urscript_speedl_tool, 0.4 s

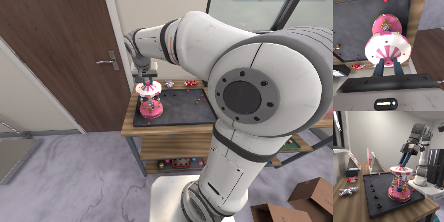R -97 304 513, -1 91 42, -100 0 -2, 25. Base. Camera 518, 0 71 71, 100 0 0

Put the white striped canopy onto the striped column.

speedl(in_tool([0.007, 0.000, 0.012, 0.00, 0.00, 0.00]), a=5)
rq_move(223)
set_base([0.000, 0.000, 0.000])
